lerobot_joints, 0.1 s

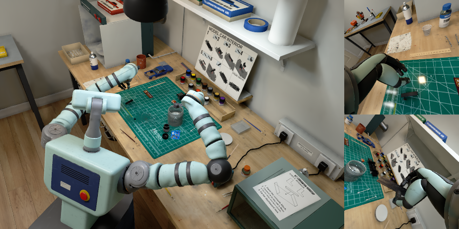R joints 147 103 -87 119 108 -83 66, 557 -296 1065, 33 -4 -94, 94 13 32, 9, tips 15 24 91, 15 53 91, 5 37 54. L joints 102 41 -46 59 104 -153 -171, 738 239 868, 29 -12 -95, 8 -99 15, 14, tips 13 -26 105, 21 -53 105, 5 -52 105. Torso joints 73. Base. Camera -416 -603 1889, 69 31 -66, 44 -90 3
{"right_j1.pos": 147.1, "right_j2.pos": 103.4, "right_j3.pos": -87.4, "right_j4.pos": 118.7, "right_j5.pos": 107.7, "right_j6.pos": -82.7, "right_j7.pos": 65.7, "right_grip.pos": 11, "right_thumb_x.pos": 14.9, "right_thumb_y.pos": 23.8, "right_thumb_z.pos": 90.8, "right_index_x.pos": 14.8, "right_index_y.pos": 52.8, "right_index_z.pos": 91.5, "right_middle_x.pos": 5.3, "right_middle_y.pos": 37.3, "right_middle_z.pos": 54.1, "left_j1.pos": 102.2, "left_j2.pos": 40.7, "left_j3.pos": -46.3, "left_j4.pos": 59.4, "left_j5.pos": 103.6, "left_j6.pos": -152.5, "left_j7.pos": -170.8, "left_grip.pos": 18, "left_thumb_x.pos": 12.8, "left_thumb_y.pos": -25.9, "left_thumb_z.pos": 104.6, "left_index_x.pos": 20.6, "left_index_y.pos": -53.1, "left_index_z.pos": 105.4, "left_middle_x.pos": 5.2, "left_middle_y.pos": -52.3, "left_middle_z.pos": 105.0, "t1.pos": 73.1, "forward.pos": 0.0, "left.pos": 0.0, "turn_left.pos": 0.0}

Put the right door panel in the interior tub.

{"right_j1.pos": 147.0, "right_j2.pos": 103.6, "right_j3.pos": -87.3, "right_j4.pos": 118.7, "right_j5.pos": 108.1, "right_j6.pos": -82.4, "right_j7.pos": 64.8, "right_grip.pos": 7, "right_thumb_x.pos": 15.2, "right_thumb_y.pos": 25.9, "right_thumb_z.pos": 89.8, "right_index_x.pos": 15.2, "right_index_y.pos": 50.8, "right_index_z.pos": 90.4, "right_middle_x.pos": 5.3, "right_middle_y.pos": 37.4, "right_middle_z.pos": 56.4, "left_j1.pos": 102.3, "left_j2.pos": 40.7, "left_j3.pos": -46.3, "left_j4.pos": 59.4, "left_j5.pos": 103.7, "left_j6.pos": -152.6, "left_j7.pos": -170.7, "left_grip.pos": 18, "left_thumb_x.pos": 12.9, "left_thumb_y.pos": -25.7, "left_thumb_z.pos": 104.6, "left_index_x.pos": 20.5, "left_index_y.pos": -53.5, "left_index_z.pos": 105.4, "left_middle_x.pos": 5.2, "left_middle_y.pos": -52.4, "left_middle_z.pos": 105.0, "t1.pos": 73.1, "forward.pos": 0.0, "left.pos": 0.0, "turn_left.pos": 0.0}
